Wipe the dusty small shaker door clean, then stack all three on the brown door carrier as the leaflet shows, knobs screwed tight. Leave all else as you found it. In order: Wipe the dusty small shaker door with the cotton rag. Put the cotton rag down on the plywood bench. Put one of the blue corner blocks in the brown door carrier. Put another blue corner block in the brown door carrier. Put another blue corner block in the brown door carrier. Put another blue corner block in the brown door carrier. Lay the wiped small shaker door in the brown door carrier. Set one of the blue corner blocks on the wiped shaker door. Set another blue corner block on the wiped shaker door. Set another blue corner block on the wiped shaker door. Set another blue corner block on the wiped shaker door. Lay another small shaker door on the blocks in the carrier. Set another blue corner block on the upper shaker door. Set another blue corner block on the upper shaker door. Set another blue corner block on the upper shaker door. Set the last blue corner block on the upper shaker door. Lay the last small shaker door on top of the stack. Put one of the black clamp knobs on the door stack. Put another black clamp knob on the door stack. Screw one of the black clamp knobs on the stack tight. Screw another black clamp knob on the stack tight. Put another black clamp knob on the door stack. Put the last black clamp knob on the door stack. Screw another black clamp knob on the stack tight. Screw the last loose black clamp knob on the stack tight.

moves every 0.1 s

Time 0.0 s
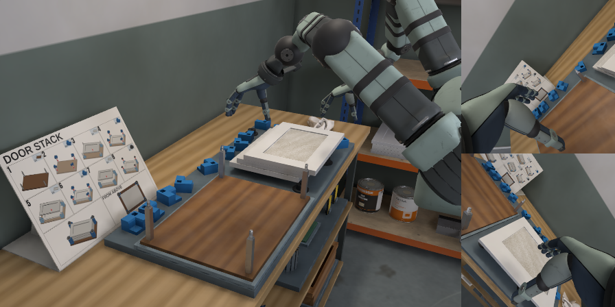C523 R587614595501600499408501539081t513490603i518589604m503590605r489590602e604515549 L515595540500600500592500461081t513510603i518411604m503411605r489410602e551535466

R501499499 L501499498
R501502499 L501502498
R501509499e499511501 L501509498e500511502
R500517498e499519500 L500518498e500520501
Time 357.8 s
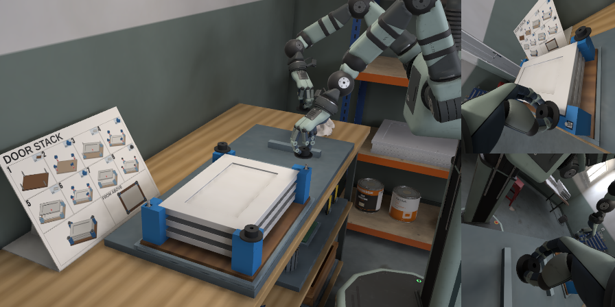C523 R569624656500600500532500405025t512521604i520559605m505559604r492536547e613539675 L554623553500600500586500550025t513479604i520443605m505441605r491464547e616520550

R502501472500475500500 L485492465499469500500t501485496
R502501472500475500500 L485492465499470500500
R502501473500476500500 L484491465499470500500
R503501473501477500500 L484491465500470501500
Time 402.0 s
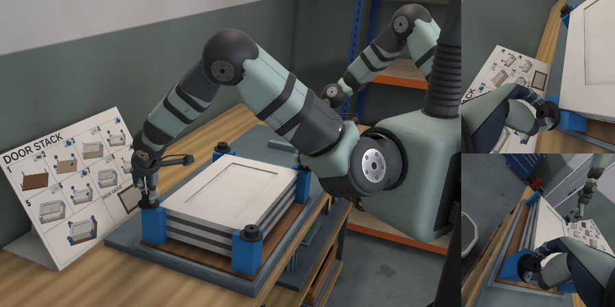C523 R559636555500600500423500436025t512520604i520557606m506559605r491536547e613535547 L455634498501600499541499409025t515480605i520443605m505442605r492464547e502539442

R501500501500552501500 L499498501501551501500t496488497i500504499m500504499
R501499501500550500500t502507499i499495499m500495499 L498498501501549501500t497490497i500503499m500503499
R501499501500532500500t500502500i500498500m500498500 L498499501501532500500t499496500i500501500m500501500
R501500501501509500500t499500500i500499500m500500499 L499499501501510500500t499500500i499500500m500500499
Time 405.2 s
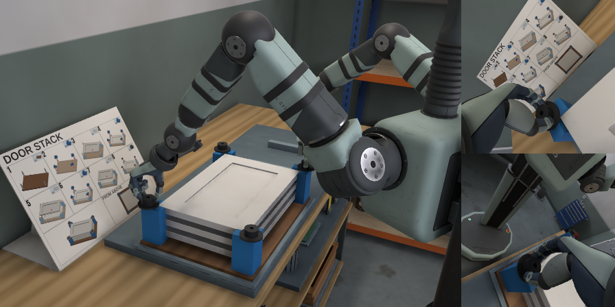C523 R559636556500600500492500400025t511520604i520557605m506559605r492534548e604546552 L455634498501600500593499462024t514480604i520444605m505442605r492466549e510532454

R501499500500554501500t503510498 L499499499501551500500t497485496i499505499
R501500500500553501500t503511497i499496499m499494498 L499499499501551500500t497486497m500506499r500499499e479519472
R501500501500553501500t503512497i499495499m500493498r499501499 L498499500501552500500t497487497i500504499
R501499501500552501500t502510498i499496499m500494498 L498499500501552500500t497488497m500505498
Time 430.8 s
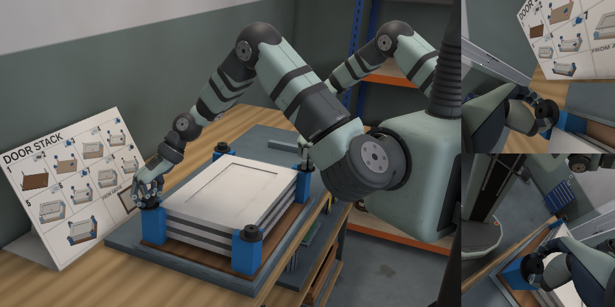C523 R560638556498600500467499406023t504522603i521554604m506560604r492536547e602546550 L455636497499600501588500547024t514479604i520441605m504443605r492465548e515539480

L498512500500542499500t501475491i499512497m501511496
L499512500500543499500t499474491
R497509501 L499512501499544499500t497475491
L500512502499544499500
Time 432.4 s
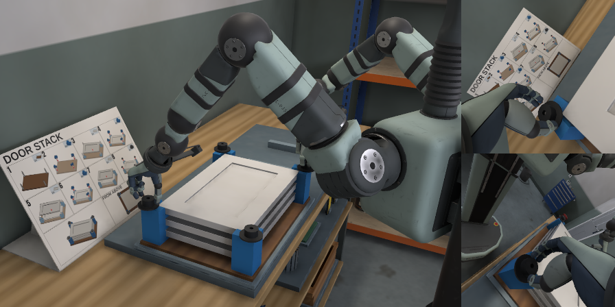C523 R559635556500600500466500406027t504521603i522558604m506561604r492536547e604544549 L454634498500600501582500443043t516488605i520433605m505433605r492467553e509532452

R502487500t500495500i499501499m500504500 L502487499t496503500
Rt504491501i500509501m500508501r500499504 Lt498499500
Rt506491502i499511502m500508501r500498505 L502498501
R501500499t507494501i499509501r500498506
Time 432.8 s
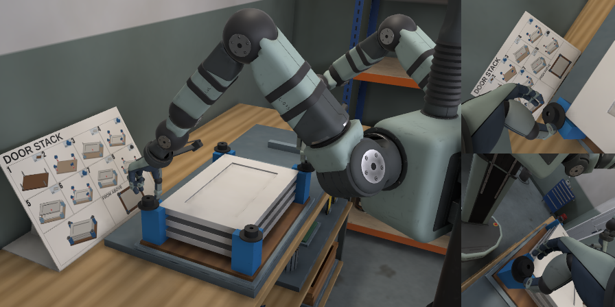C523 R559631556500600500466500406043t508512604i521565605m506569605r492534551e605542548 L455631498500600500582500443046t512490605i520431605m505431605r492466555e511530452

Rm500501500r500499505
Rt503499500m500499500
hold
Rr500500501 L503498499
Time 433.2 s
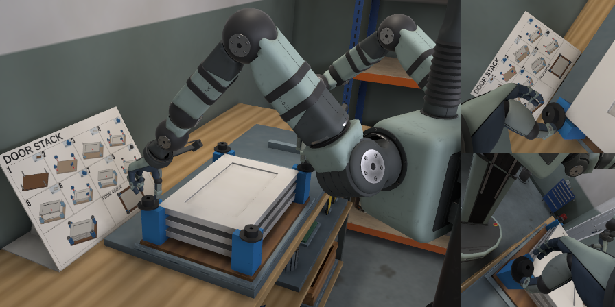C523 R559631556500600500466500406046t512510604i520568605m506569605r492534555e605542548 L455631498500600501582500443046t512490605i520431605m505431605r492466555e511530452

Rt501500500 L504498499
hold
hold
L500504499i500501500m500501500
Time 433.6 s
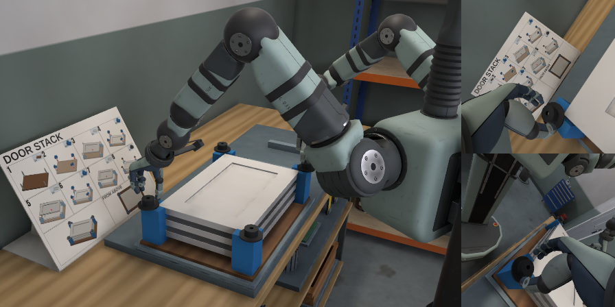C523 R559631556500600500466500406046t512510604i520568605m506569605r492534555e605542548 L455631497500600500582500443046t512490605i520431605m505431605r492466555e512530451

L499509498t501498500
L500511498t501492500i499504500m500503500r500500499
L501510498t500499500i500501500m500501500r499500500
Lt500494499i500504499m500504499r500500499
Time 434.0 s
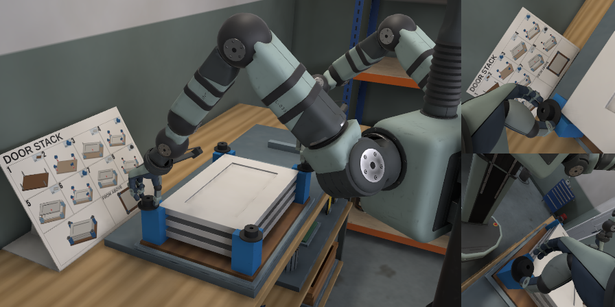C523 R559631556500600500466500406046t512510604i520568605m506569605r492534555e605542548 L455635497500600500582500443040t513486605i520434605m505433605r492466555e509532452

Lt500502500i500499500m501500500r500500501
L502499500i500499500
Lt500498500i500503500m500502500
Lt500495500i500505500m500505500
R501500500
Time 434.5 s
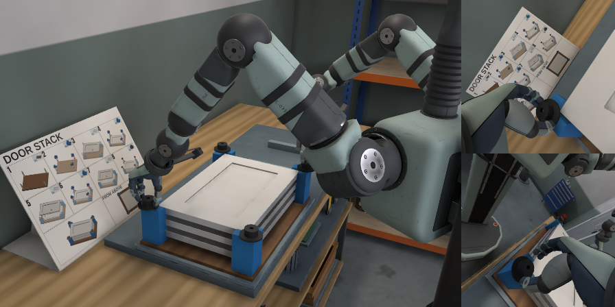C523 R559631556500600500466500406046t512510604i520568605m506569605r492534555e605542548 L455635497500600501582500443035t513484604i520437605m505436605r492466556e509532452

Lt500496500i500504500m500504500
Lt500496500i500504500m500505500
Lt500501500i500499500m499500500
Lt501491498i499504499m500503499r500500499
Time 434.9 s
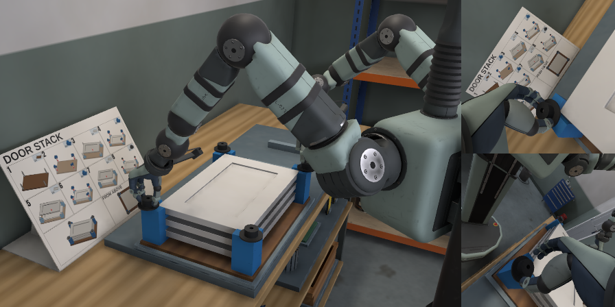C523 R559631556500600500466500406046t512510604i520568605m506569605r492534555e605542548 L455636497500600500582500443029t513481605i520439605m505440605r492466556e509532452

Lt501482495i499509498m500507497r500500497
Lt502477492i499512497m500510496
Lt502479493
L501499500t502479493i498513497m499510497r500500498
Lt501484495i498510498m500507498r500500498
Lt501485496r500500498
Lt501486497i499508499m500505499r500500498
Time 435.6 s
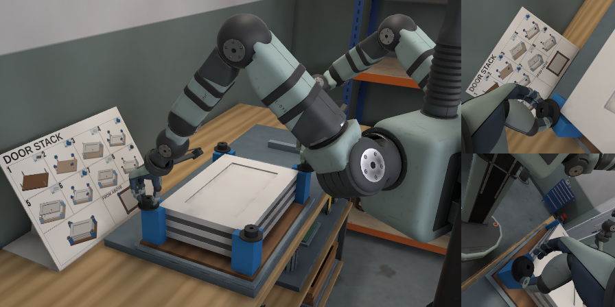C523 R559631556500600500466500406046t512510604i520568605m506569605r492534555e605542548 L455636497500600501582500443024t513478604i520440605m505442604r492466551e509532452

Lt501487497r500500498
L501503499t501489497i499506498m500503499r500500498
L501510499t501491497i499506498m500503499r500499498
L501512499499509500500t501488497m500504499
L501511499499526500500t502482495i499509498m500506498r500499499
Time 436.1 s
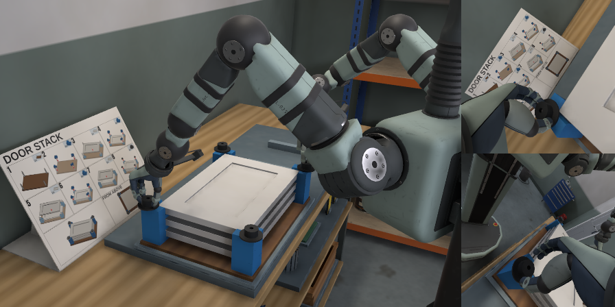C523 R560631556499600500466500406046t512510604i520568605m506569605r492534555e605542548 L455636497500600501581501441025t513479604i520441605m505443604r492466548e507534452

L501511499499538499500t502474491i499513497m500510496r500499499
L501511499500542499500t500473490i499514497m500511496
L502511500500543499500t498473490r500499499
L503511499499544499500t496473490
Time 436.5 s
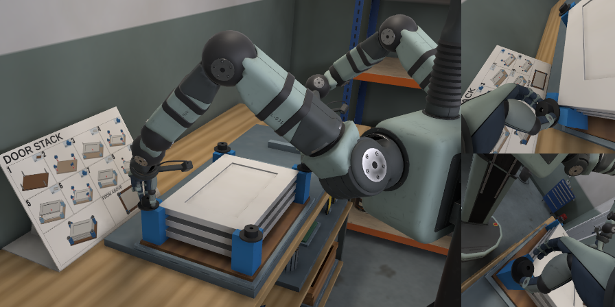C523 R560631555499600500466500406046t512510604i520568605m506569605r492534555e605543549 L454636497499600501533501405022t523478603i519441605m504445603r492464547e501540445

L504510499499544499500
L503510498499544500500
L502510497499534500500t491477492i500510497m501507497
L501510496499517500500t490481494i500508498m501506498
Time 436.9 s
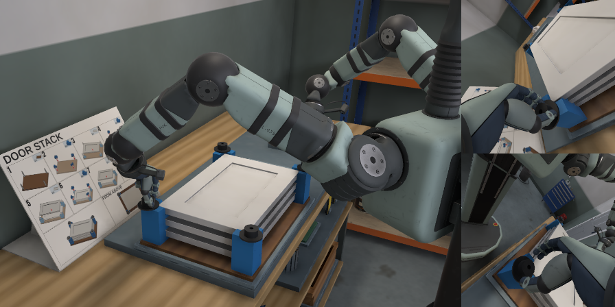C523 R560631556499600500466500406046t512510604i520568605m506569605r492534555e605542549 L455636498499600501475501403018t527475603i519444604m504445604r492464547e495549446

Lt489485496i500506499m501505498
Lt488488497i500505499m501504499
Lt488489498m501503499
L500499499t496495500i500502500m501502500
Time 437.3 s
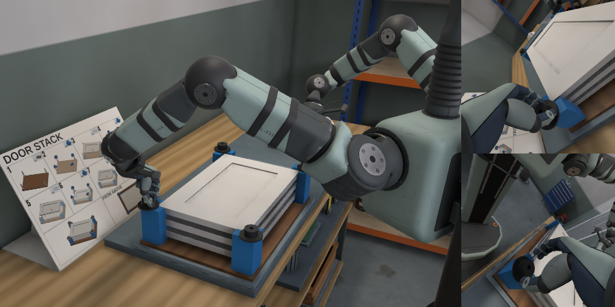C523 R560631556499600500466500406046t512510604i520568605m506569605r492534555e605542549 L455636498500600501471500404018t527474603i519443604m504444604r492464547e495550447

L500496498t501500500i500501500m500501500
L500495497500491500500t500501500i500501500m500501500
L501496497500475500500i500500499m500500499
L502496498500462501500t499501499m500500499
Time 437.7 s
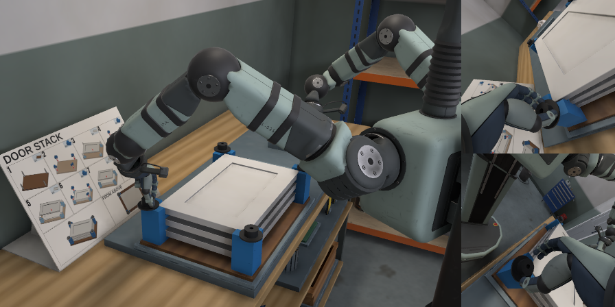C523 R559631556500600500466500406046t512510604i520568605m506569605r492534555e605542548 L455636497501600500495500400023t527477603i520441604m504442605r492464547e497545445

L502497498500458501500t500501499i499500499m500500499
L501499498499458500500t499505500i499497500m500497500
L501500498499458500500t493508502i499493501m500494500r500501504
L501500499499458501500t490508502i500492501m501493500r500502505
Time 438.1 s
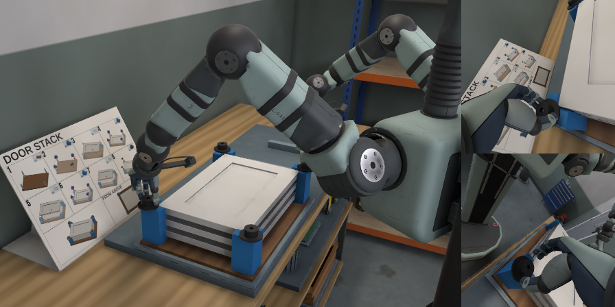C523 R559631556500600500466500406046t512510604i520568605m506569605r492534555e605542548 L455635497501600500555499417033t524482604i519436605m504437604r492465549e505536447

L502499500500459501500t489505502i501495501m501496501r500502506
L501499500500468501500t491496501i501504501m501503501r500501506
L499500500500484500500i501509500
L498501500t497494500i500507500m501505500r500500502
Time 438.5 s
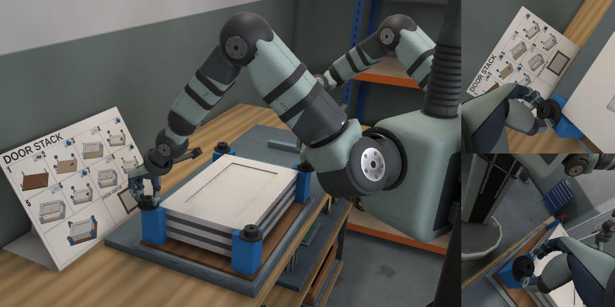C523 R560632556500600500466500406046t512510604i520568605m506569605r492534555e605542548 L454636497500600500582500443031t513482605i520439606m505438605r492466555e509532454

Lt499499500i500505500m501505500
Lt500496499i500501500m500501500
Lt500489497i500504499m500503499r500500499
Lt501483496i499506498m500505498r500500497
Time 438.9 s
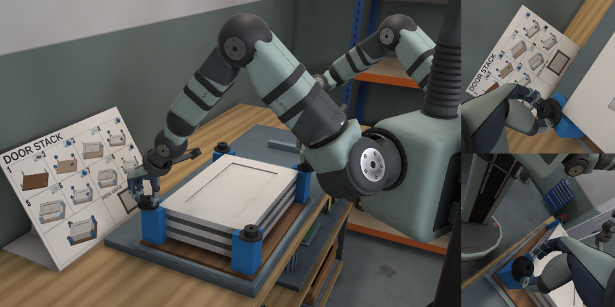C523 R559631556500600500466500406046t512510604i520568605m506569605r492534555e605542548 L454636497501600500582499443027t513481605i520441605m505442605r492466555e509532454

L500503500t501483496m500505498
L499510500i499507498
L499514499500508500500t502478493i499509498m499504498r500500498
L499515499500522500500t502476492i499509498m499505498r500500498
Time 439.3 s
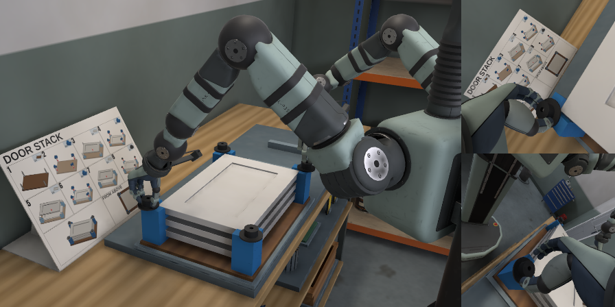C523 R561631556499600500466500406046t512510604i520568605m506569605r492534555e605542549 L454636497500600500577500436024t515480604i519441605m505445603r492466552e508534454

L499514499500532500500t501475492i499511498m500507498r500500498
L499514499500536499500t500473491i499513497m500507498r500500498
L500514500500536499500r500500498
L502514500499537499500r500500498
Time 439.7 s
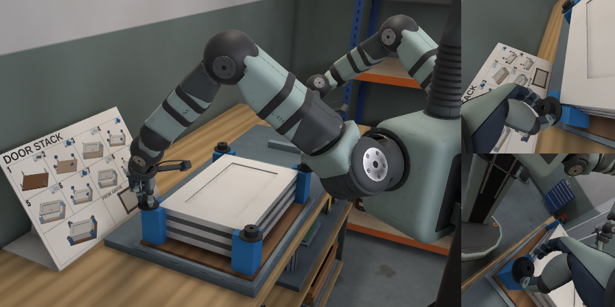C523 R560631555499600500466500406046t512510604i520568605m506569605r492534555e605543549 L453636496500600501542501409021t521479604i518441605m504449603r492466550e502539447

L503513500499536500500t495476492i500512497m500503499r500499498
L504513500500537499500t493478493i501511497m501501499
L504513499500529499500t491481495i501510498m501499500
L505513498499516499500t489483496i502509499m501498501r500499499
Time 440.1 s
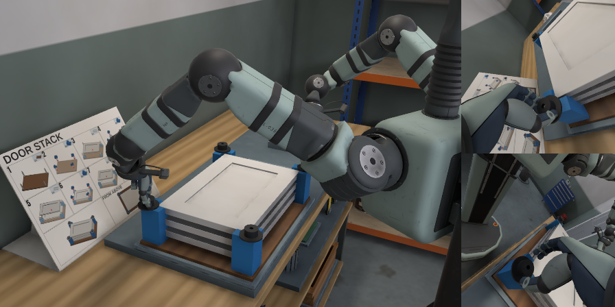C523 R559631556500600500466500406046t512510604i520568605m506569605r492534555e605543549 L453636497500600501496501400018t528477603i517440605m504451602r492465548e497546446

Lt488485497m501497501
Lt487486497i502509499
Lt487487497i502508499m500496501
L502498500499501500500t496494499i501504499m500498500
L505496499t500500501i500501500m500501500
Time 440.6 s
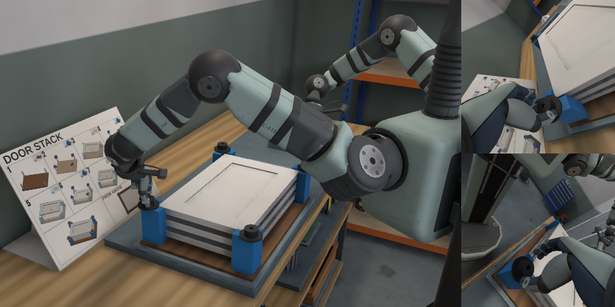C523 R559632556500600500466500406046t512510604i520568605m506569605r492534555e605543549 L452636497500600500493500400020t526476603i518439605m504450602r492464547e497546446

L507494500500502500500t502501500i500501500m500501500
L507492499i499500500m500499500
L506489499500502500500t500500499
L505485498t500500499i500499500
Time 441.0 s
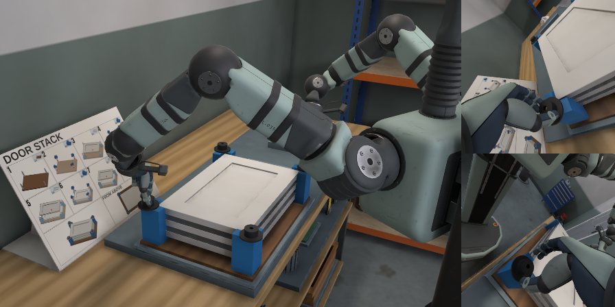C523 R559631556500600500466500406046t512510604i520568605m506569605r492534555e605542548 L453634497500600500492500400023t528478604i517438605m504447603r492464547e498544446

L504486498t499505500i500496500m500497499r500500501
Lt493510501i501491500m501488501r500501504
L501498500t489511501i502491500m501486502r500502505
Lt489507501m501489502r500502505
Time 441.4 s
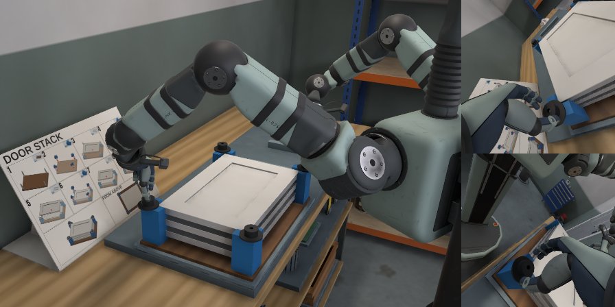C523 R559631556500600500466500406046t512510604i520568605m506569605r492534555e605542548 L454631496500600500491500400040t522486604i518431605m505437604r492465550e499542446

Lt492504500i502498500m500494501r500501504
Lt495501500i501501500r500500503
R502498499t500499500i500502500m500501500 L502497499t497501500i501501500m500498500
R502489499t500495500i500506500m500505500 L502487499t498505500i500497500m500495500
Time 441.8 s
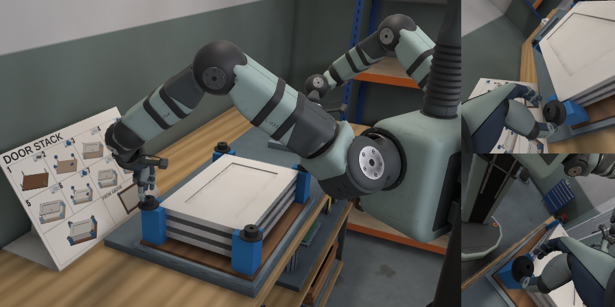C523 R559631556500600500466500406046t512510604i520568605m506569605r492534555e605542548 L454630496500600500491500400047t514490604i520429605m505432605r492466555e499542445

R502478499t500492500i500509500m500508500 L502477498t499508500i500493500m500492500r500500501
R502468500t500489500i500510500m500510500 L504467496t499510500i500490500m500490500
R502465499t500488500i500510500m500511500 L505463495t499511500m500489500
R502469499t500488499i500508500m500511500 L505467495t500511499i500492500m500489500
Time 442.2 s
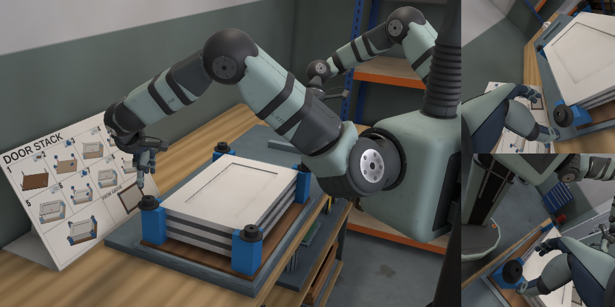C523 R559619556499600500466500406069t512499604i520580605m506580605r492534555e610537547 L455618495500600500491500400067t513500605i520420605m505421605r492466555e504536442

R502479499t501491499i499506500m500510500 L504477496t500510499i500493500m500489500
R501489500 L502488498m500493500
R501496500i500504500 Li500496499
R501499500 L501499500
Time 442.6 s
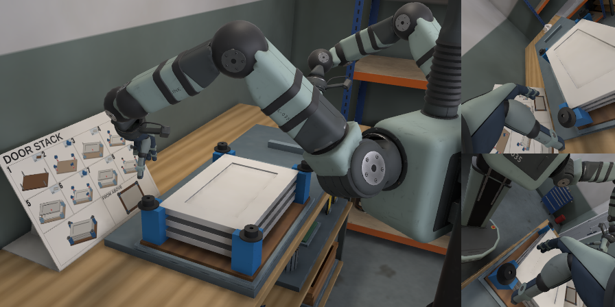C523 R559613556500600500466500406081t513490603i519586605m506589605r492534555e613535547 L455612494500600500491500400081t513510603i520413605m505411605r492466555e507534441

hold
hold
hold
hold
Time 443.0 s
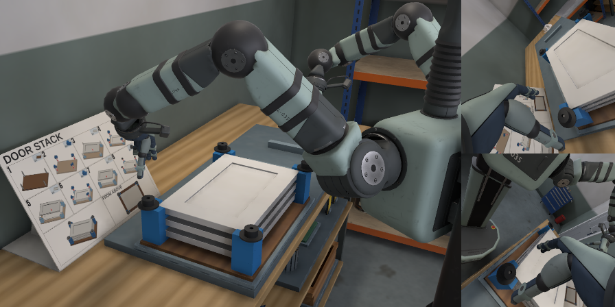C523 R559613556500600500466500406081t513490603i520587605m506590605r492534555e613535547 L455612494500600500491500400081t513510603i520411604m505410605r492466555e507534441

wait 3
R501500500 L501499500
hold
R501500500
hold
L501499499
hold
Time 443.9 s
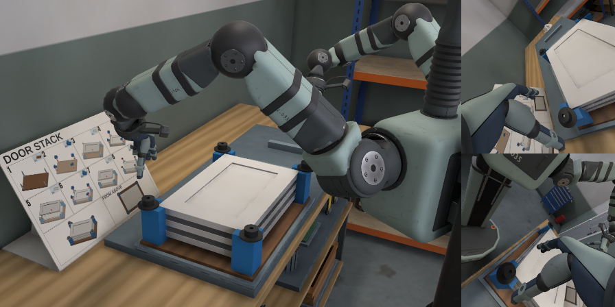C523 R559613556500600500466500406081t513490603i520587605m506590605r492534555e613535547 L455612494500600500491500400081t513510603i520411604m505410605r492466555e507534441

hold
hold
hold
hold
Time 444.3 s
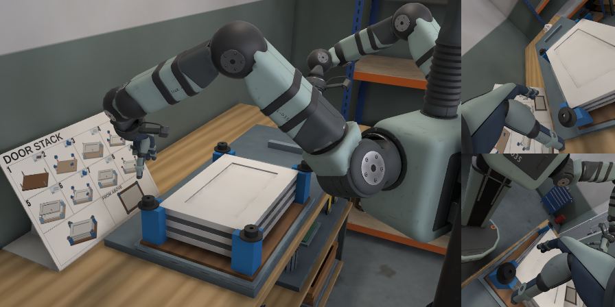C523 R559613556500600500466500406081t513490603i520587605m506590605r492534555e613535547 L455612494500600500491500400081t513510603i520411604m505410605r492466555e506534441

hold
hold
hold
hold
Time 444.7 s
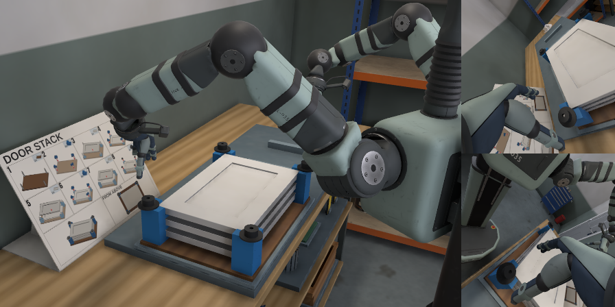C523 R559613556500600500466500406081t513490603i520587605m506590605r492534555e613535547 L455612494500600500491500400081t513510603i520411604m505410605r492466555e506534441

done
